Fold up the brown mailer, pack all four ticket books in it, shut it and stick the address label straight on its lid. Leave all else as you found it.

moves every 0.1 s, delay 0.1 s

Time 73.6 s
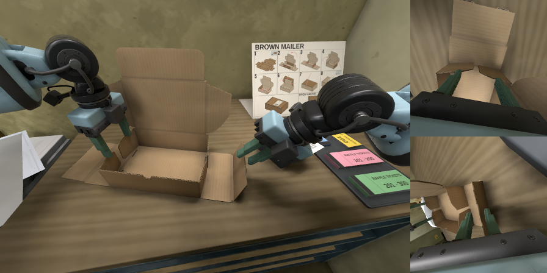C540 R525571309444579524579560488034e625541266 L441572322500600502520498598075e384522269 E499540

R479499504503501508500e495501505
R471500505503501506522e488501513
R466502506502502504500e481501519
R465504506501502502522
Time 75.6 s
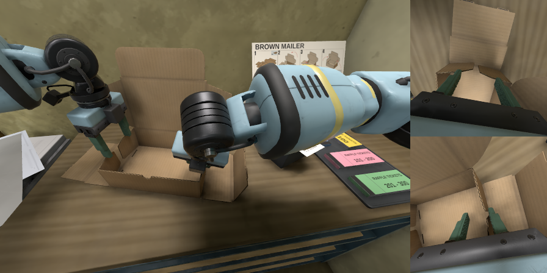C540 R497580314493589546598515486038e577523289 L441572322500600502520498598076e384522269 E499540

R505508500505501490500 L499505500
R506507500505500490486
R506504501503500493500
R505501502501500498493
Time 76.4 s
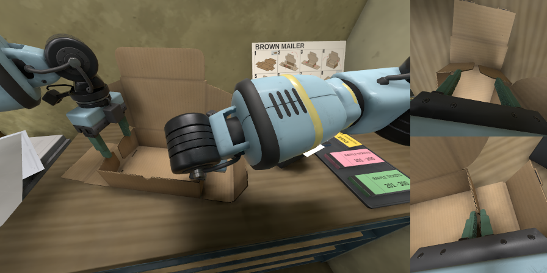C540 R501583314508585553599500486003e572521289 L441572322500600501520499598076e385521268 E499540

hold
hold
hold
R499496498500500501524 L500507500
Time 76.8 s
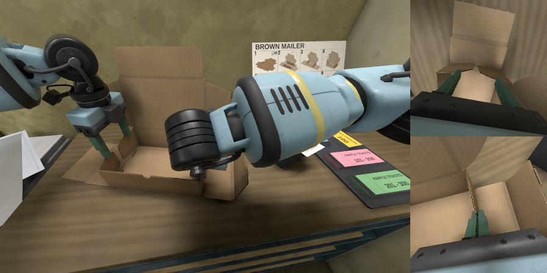C540 R501582314508585553599500486003e572520289 L441572322500600501520499598076e385521268 E499540

R499490496499500501500 L500510500
R499480491496500501500 L499512500
R499470487492500501500 L499514500
R504461484488500501500
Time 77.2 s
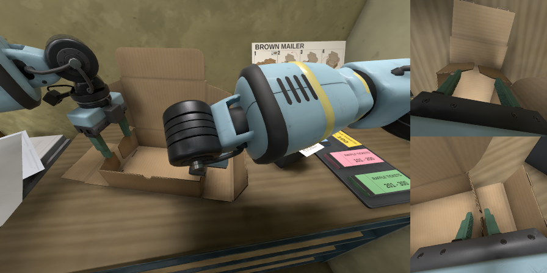C540 R501577312507586551599500486027e572518288 L441572322500600502520498598075e384521269 E499540

R512461484485500502500
R529473491485500502500
R544488498486500501474
R551502501486500501500e550511489
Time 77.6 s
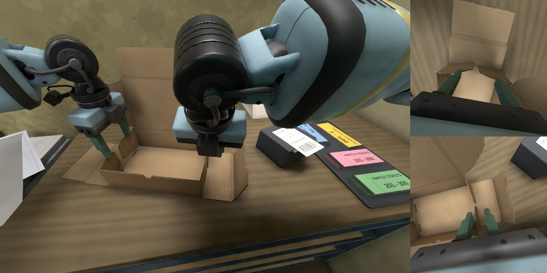C540 R507562306504594534599500486027e581514285 L441572322500600502520498598075e385521269 E499540

R551512501486501502500e548515487
R548520501487501502500
R545526502487500501500
R540532502488500501500
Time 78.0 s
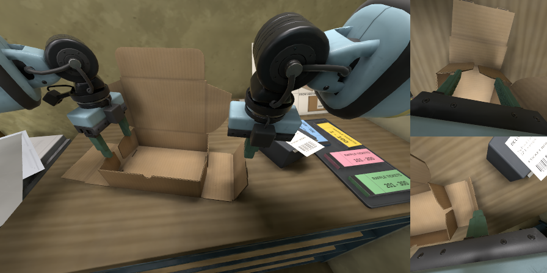C540 R529565306501599515599501485000e601520279 L441572322500600502520498598075e384521269 E499540

R534535502490500501500
R520530501494500500500
R507522501
R500512501
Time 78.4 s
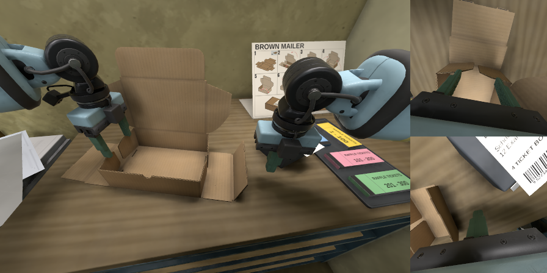C540 R543579305500600500599500486000e613531275 L441572322500600502520498598075e384521269 E499540

hold
hold
R500500502
R500502502
R499511503e500501500
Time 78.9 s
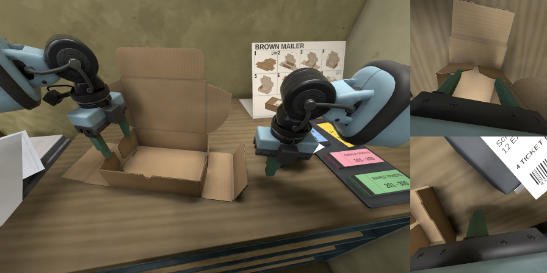C540 R544582305500600501599500486000e613532275 L441572322500600502520498598075e384521269 E499540

R497519504
R496518504
R496513502
R493506502
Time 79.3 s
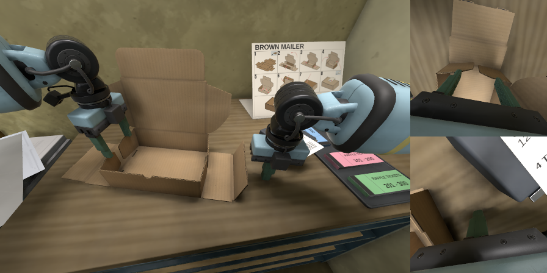C540 R543589306501600500599500486000e612534276 L441572322500600502520498598075e384521269 E499540

R491502502500499501500
R492495502500499503500
R496489502500500506500
R497485502501501511500
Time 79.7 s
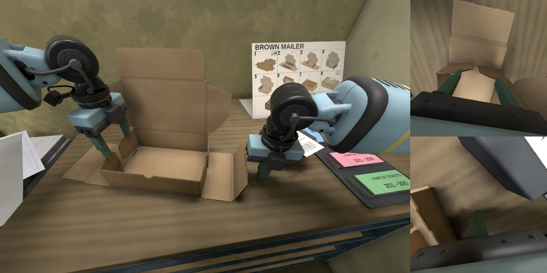C540 R540588307497600501599503486000e611535277 L441572322500600502520498598075e384521269 E499540

R495484502502500515500
R492483502504500516500
R490483503506501515500
R488484503507502515500
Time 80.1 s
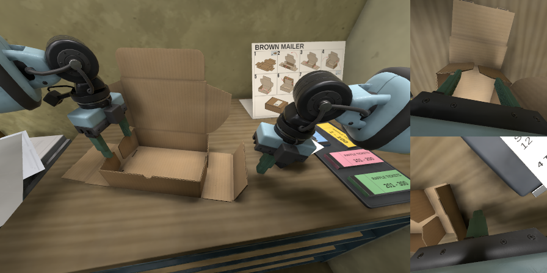C540 R537580307476597506596524487000e617536272 L441572322500600502520498598075e384521269 E499540

R486485503507502515500
R485488504506502513500e509503492
R486492505505502511520e506500494
R486493506505501510500e504502496
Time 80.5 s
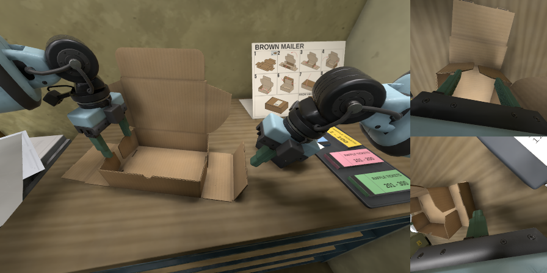C540 R531574308458589516589544487000e622537268 L441572322500600502520498598075e384521269 E499540

R486493506504501510500
R486495505503502511500
R487497504503502511525
R487498503503501510500
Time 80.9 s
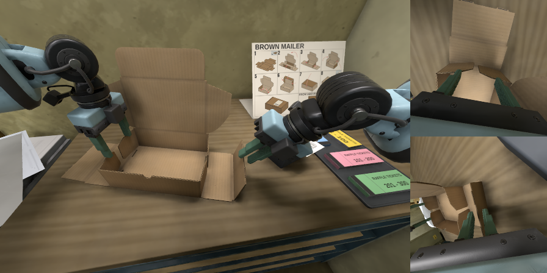C540 R526571310445580523580558489027e624539266 L441572322500600502520498598075e384521269 E499540

R485497503503501510500
R479498504503502508500
R472500505503502506522
R466503506502502504500
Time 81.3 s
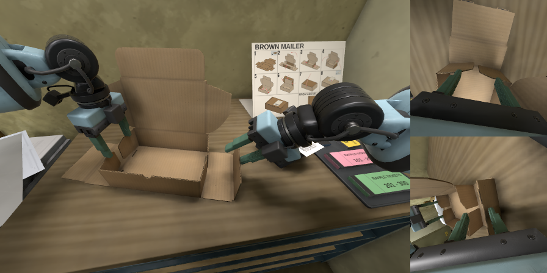C540 R518570311436571528572569490052e624542267 L441572322500600502520498598075e384521269 E499540

R464504506502502502522
R465503505501501497500e470492524
R468502505501501492495
R477502504501502489500
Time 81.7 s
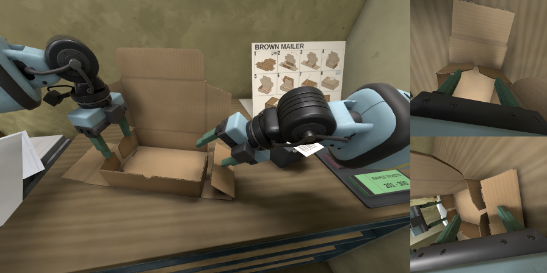C540 R503571313437571531573568490082e613542276 L441572322500600502520498598075e384521269 E499540

R485504503500502487485
R490504503500502486500
R491504503500501486500
R494505502501502486500
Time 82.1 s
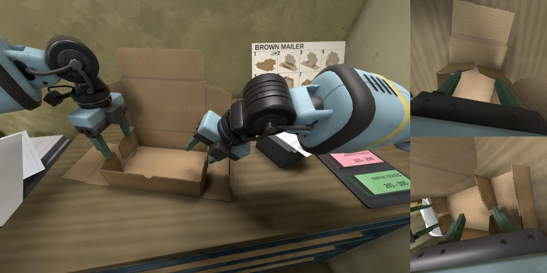C540 R497572314453582533584553488062e599535284 L441572322500600502520498598075e384521269 E499540

R498507501502502486493
R499508501503502487500
R499508501503502487500
R500512501505502485500
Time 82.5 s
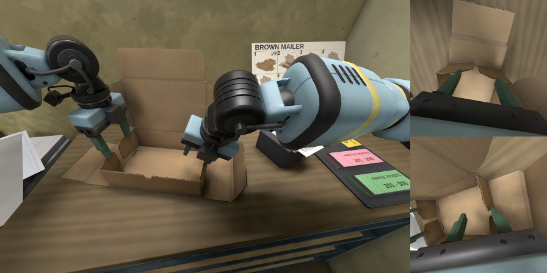C540 R496575314471589536593535487055e589529287 L441572322500600502520498598075e384521269 E499540

R502515501507503484496
R503514501507502487500 L499512499
R503510501505501490487 L499509499
R503508501504501491500 L499507499
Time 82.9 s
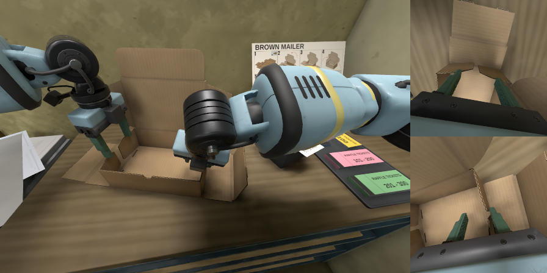C540 R497580314491589545598517487044e579525289 L441572322500600502520498598075e384521269 E499540

R503508500505501491500 L499506500
R505508500505501490500e485493500 L499505500
R506507500505500490487e485491499
R505503501503500493500e491494499
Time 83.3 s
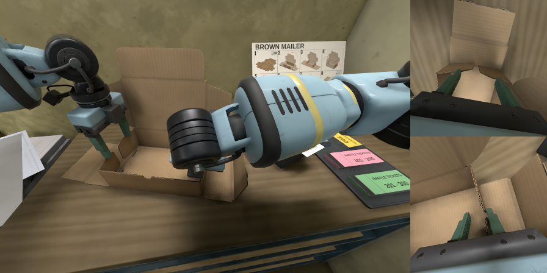C540 R499583314504586551599504486031e572523289 L441572322500600501520499598076e385521268 E499540

R505500502501500498493
R505498504
R503497504500500500483
R501497502
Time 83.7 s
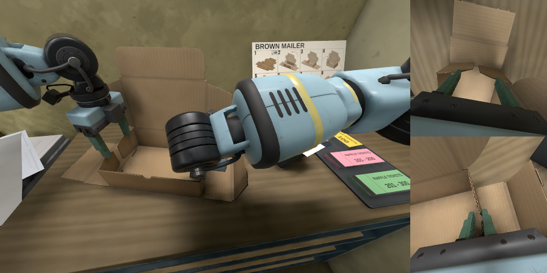C540 R501583315507585553599500486011e572521289 L441572322500600501520499598076e384521268 E499540

R500496501
hold
hold
hold
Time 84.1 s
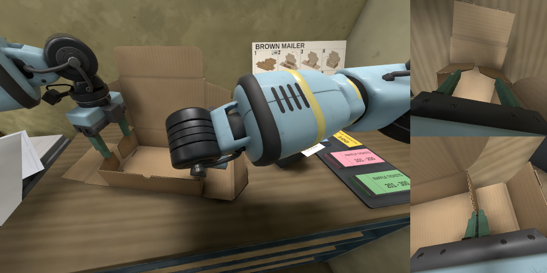C540 R501581315508585553599500486003e572520288 L441572322500600501520499598076e385521268 E499540

R499496499500500501524
R499491496
R498479491
R499470487500500500518
R502463484499500500500
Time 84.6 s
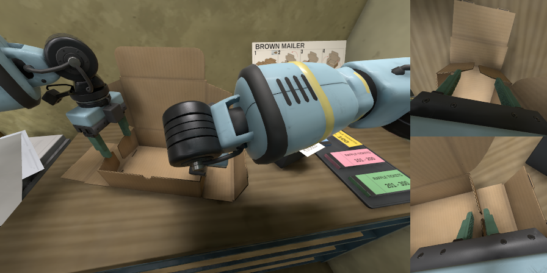C540 R501577313507585553599500486027e572518288 L441572322500600501520499598076e384521268 E499540

R508462484496500502500
R522473490487498509500
R536486497478497515500
R546496501474496518500
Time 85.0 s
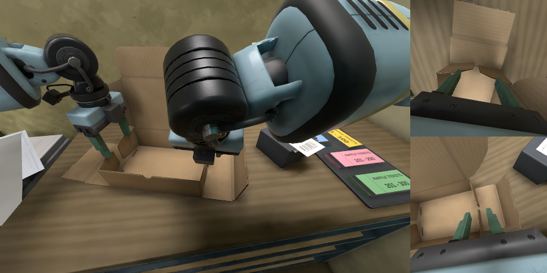C540 R505562307502589546599505488035e581512284 L441572322500600501520499598076e385521269 E499540

R547501502474496518500e568534481
R536513503478497515500e549531483
R521525503484497511500
R506530503491498506500
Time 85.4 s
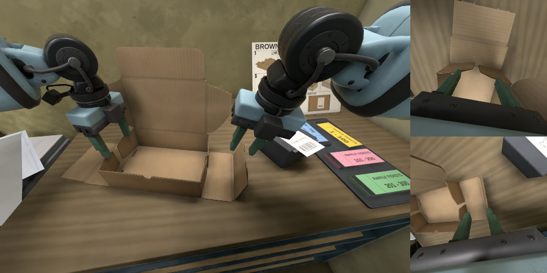C540 R523563307476596512596525487035e607525277 L441572322500600501520499598076e384521268 E499540

R497529503
R493523502
R495516501500501499466
R497508500
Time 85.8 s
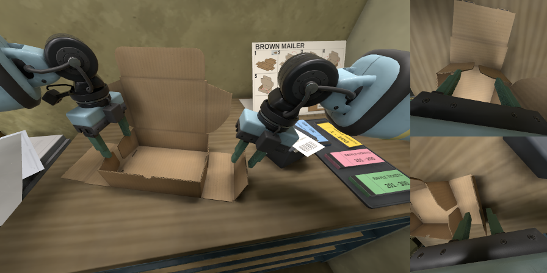C540 R524574308471596504595530487035e610534277 L441572322500600501520499598076e385521268 E499540

hold
hold
R499500501
hold
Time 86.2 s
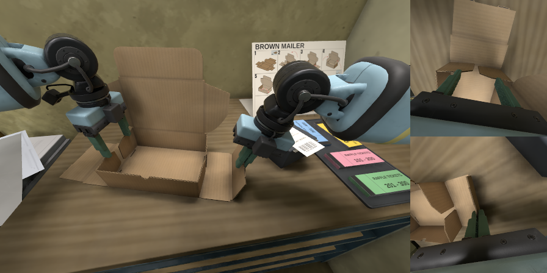C540 R524576307472596504595529486002e609535278 L441572322500600501520499598076e384521268 E499540

hold
hold
R497494502500500498500
R494487502500501495500
R490482502499501492500
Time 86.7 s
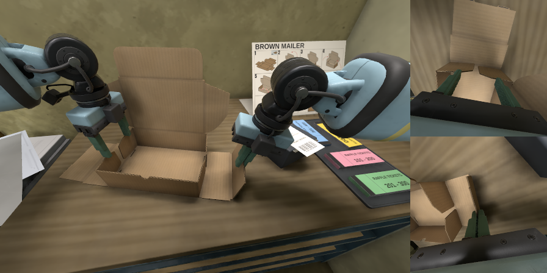C540 R523575308475597503596525487002e608534278 L441572322500600501520499598076e384521268 E499540

R487480502499501491500
R483480503499501490500
R480481503499500490500
R477482504499500490500e461477508
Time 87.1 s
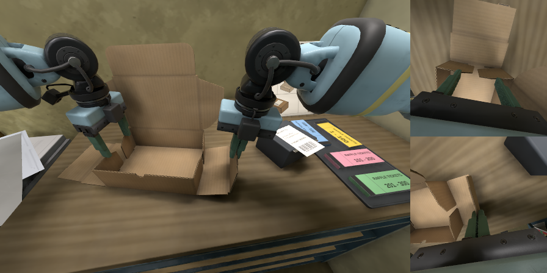C540 R518567308491600501599509486002e596526283 L441572322500600501520499598076e384521268 E499540

R475484504499501491500
R474487504500501491500
R475490504500501492500
R477492504500500494500
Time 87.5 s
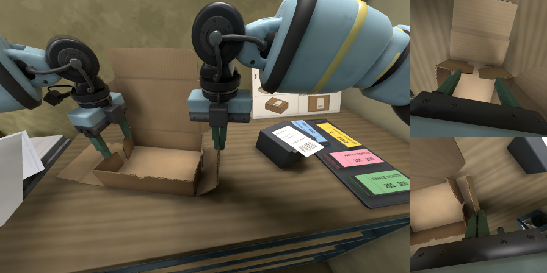C540 R508561310507600499599493486002e579518287 L441572322500600501520499598076e385521269 E499540

R480496503500500496500
R487500502
R493502502501501501500
hold
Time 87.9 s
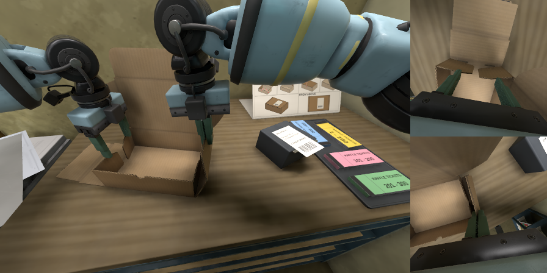C540 R503558311514599498598486486002e566515287 L441572322500600501520499598076e385521269 E499540

R498503501501500502540
R500502501501500502540
R503496501501501502535
R508484500502501508500
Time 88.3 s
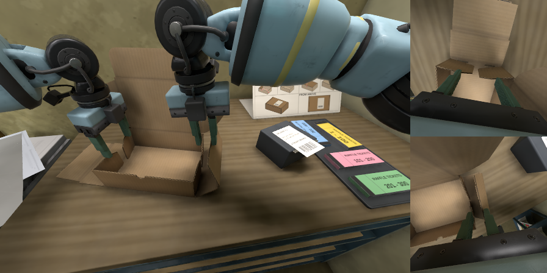C540 R503559311512599498598488486032e567515287 L441572322500600501520499598076e385521268 E499540

R514476498503500516500
R525481498504500521500
R534493498506501523475
R540504498507501522500e577523478
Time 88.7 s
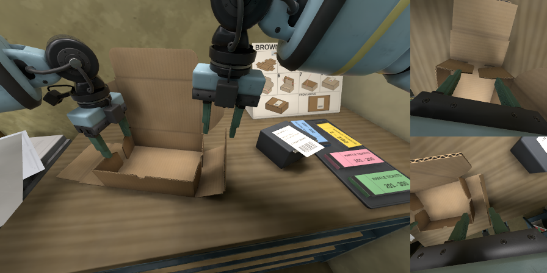C540 R511551310488599504598512486045e583516285 L441572322500600501520499598076e385521269 E499540

R541511497508501520500
R533512498506501515500
R523509499504501511500
R511505500502501506500
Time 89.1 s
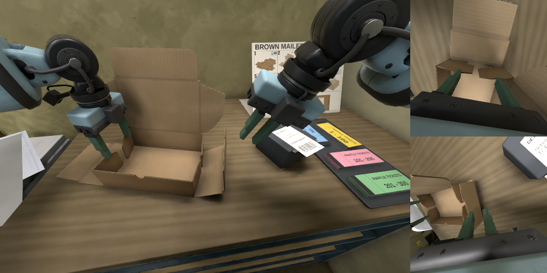C540 R526555308463592515591539487020e612526274 L441572322500600501520499598076e384521268 E499540

R504502500
hold
hold
hold
R496509502501500504508 L494505500
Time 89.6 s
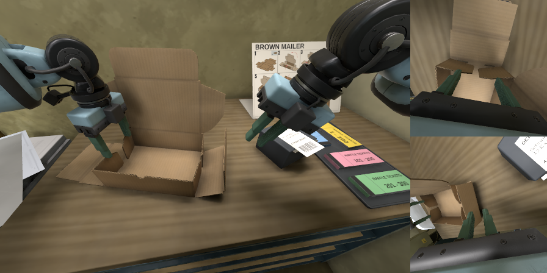C540 R528555308460590517590542487020e617529271 L441572322500600501520499598076e385521268 E499540

R493517504501500509500 L489506501
R492520504501500512500 L491508501
R492520504501500512500 L495510501
R493519503502500512500 L498512500
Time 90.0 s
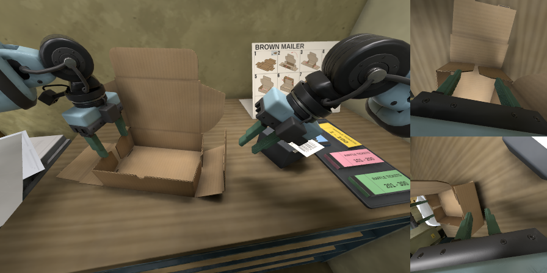C540 R526562309448584518583554488028e620535269 L438572322500600501520499598076e383522268 E499540

R494518503502500512506 L498514500
R494518502501500511500
R493518503502500511500e508517491
R484518505504502511500e505515495
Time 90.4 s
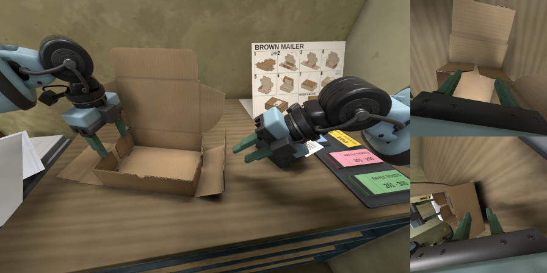C540 R523570310435573520573568490034e625545266 L438572323500600502520498598075e383522268 E499540

R474518506505504511513e495515504
R467510505505504510500e490513510
R467502504504504508512e485509514
R470495504502503501500e479499520
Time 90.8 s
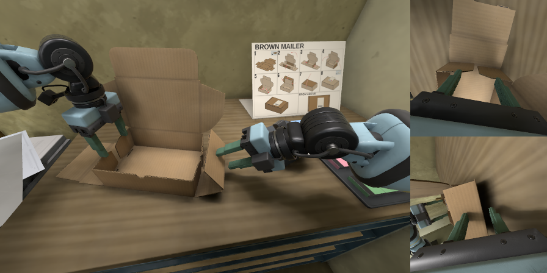C540 R512575312426560529561579492054e624551266 L438572323500600502520498598075e383522268 E499540

R473492504501502494506
R473492505500502489500
R473495505500502486500
R478498504500502484500
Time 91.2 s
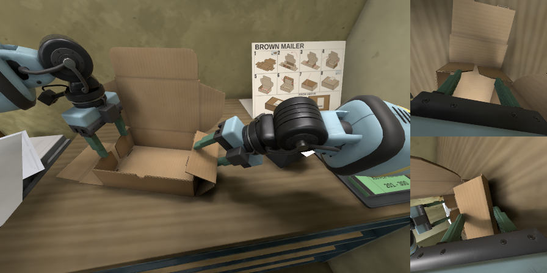C540 R500572313433567532568573490066e612548277 L438572323500600502520498598075e383522268 E499540

R484501503500502483496
R487502503499501483500
R489503502499501483500
R492505502501502484500
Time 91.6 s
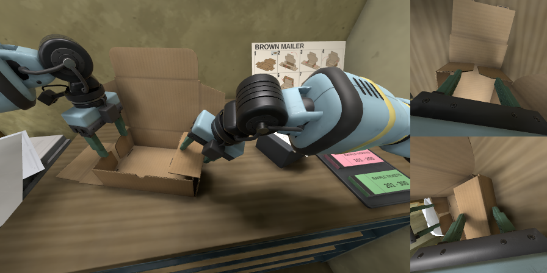C540 R494572314452582532584554488062e596538285 L438572323500600502520498598075e383522268 E499540

R496508501502502486493
R499508501502502487500e479484504
R499509501502502487497
R500513502505502485490
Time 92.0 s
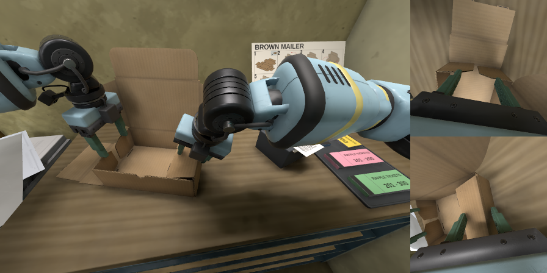C540 R492574315472589536593535487053e585531289 L438572323500600502520498598075e383522268 E499540

R501517502507502485500
R499517502507502487504 L499512500
R501514501505501490490 L499510500
R503511501505501491487 L499508500
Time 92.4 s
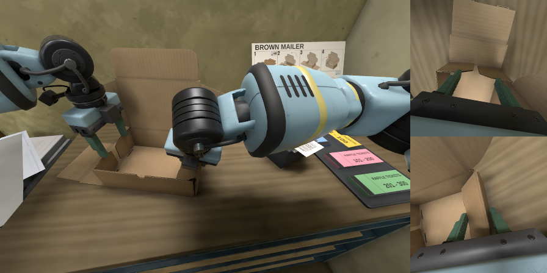C540 R493580315492589545598516486050e575526290 L438572323500600502520498598075e383522268 E499540

R504509501505501491500 L499506500
R503509501504500491500 L499505500
R506509501504500490487
R508505501503500493500
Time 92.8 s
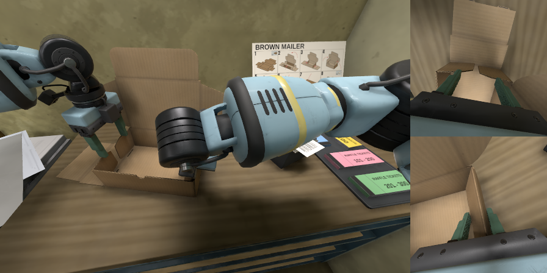C540 R495583314504586551599504486037e569525290 L438572322500600501520499598076e383522267 E499540

R508502502501501497483
R507499504
R504497505500500500490
R503496503500500499490
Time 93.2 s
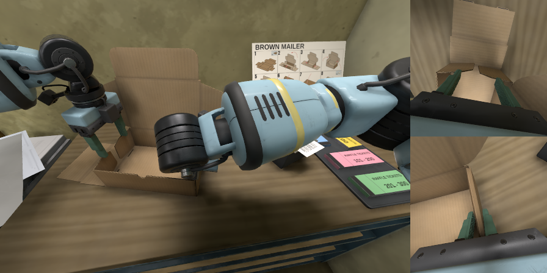C540 R497583315507585553599500486017e568524290 L438572322500600501520499598076e383522267 E499540

R501496502500501499492
R500497501500501500493
R500499501500501500494
R500499501500501500495
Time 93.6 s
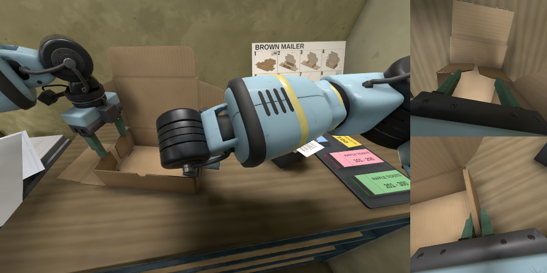C540 R497582315507585553599500487010e569523290 L438572322500600501520499598076e383522267 E499540

R499499501500501500495
R499500501500501501495
R499500502501501501495
hold
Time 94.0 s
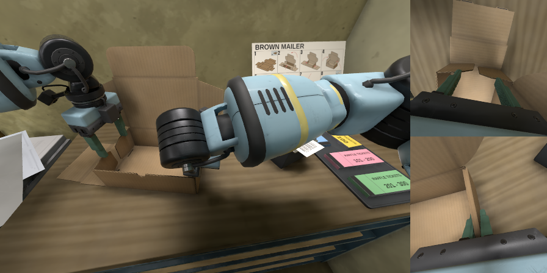C540 R498582315508585552599499487009e569523290 L438572322500600501520499598076e383522267 E499540

hold
hold
hold
hold
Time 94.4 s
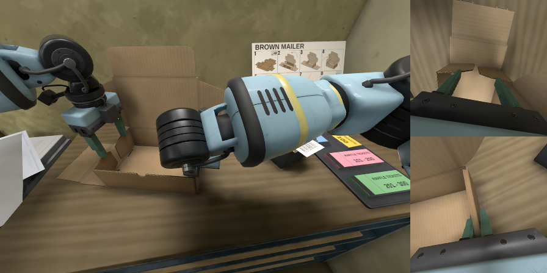C540 R498582315508585552599498487009e569523290 L438572322500600501520499598076e383522267 E499540

R499505502501502502509 L500507500
R500510502 L500509500
R501513502 L500510500
R502513501500501499507 L499512500
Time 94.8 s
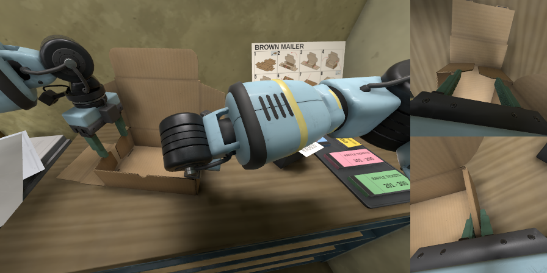C540 R497584316506585553599501487010e569525290 L438572323500600501520499598076e383522268 E499540

R503517501 L499513500
R504521501 L499515500
R504520501
hold
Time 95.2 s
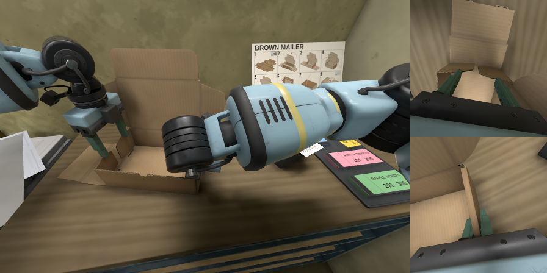C540 R498586316506585552599502487010e570526291 L438573323500600502520498598075e383523268 E499540

hold
hold
hold
R504512500502501498514 L497502499498510500500
R503507498501501498500 L494490498498520500500e497495495
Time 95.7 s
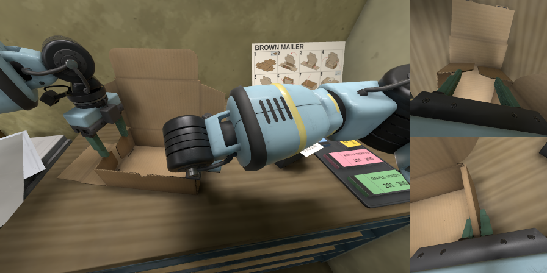C540 R498586316505586552599502487010e570526291 L438572323500600502520498598074e383522268 E499540

R502494492497501499500 L488481498499526499500e495492492
R500479487493500500500 L481476497500529500460
R495463485489500501500 L472483496500531500460
R489459486485500502526 L464492497500531500460
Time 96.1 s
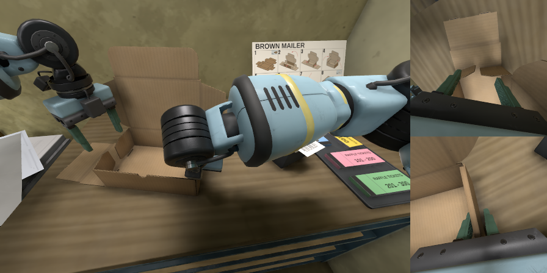C540 R498581312506589545599500486024e571524289 L433565321500600500554500584075e381520264 E499540

R476465493483500502500 L461502499500531500460
R465476503482500502500 L462507502500531500460
R465497511481500503500 L463513506500531501468
R472518515481500503500 L464516508500531501500e490509490
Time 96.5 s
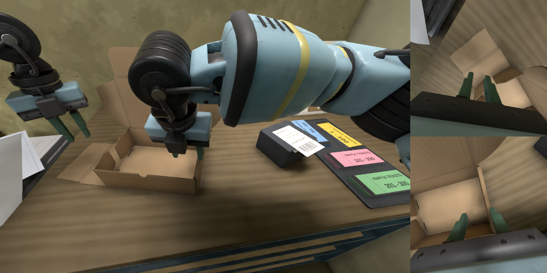C540 R489567309504597522599500486050e563520289 L417565321501600500586500551018e374524258 E499540

R483535514486500502500 L465518509500531500500e492507492
R493543509492500501500 L466519509500531500500e493511494
R498538504497500501500 L470524508500527501500e494513495
R500528501 L476527507501523501500e495513497
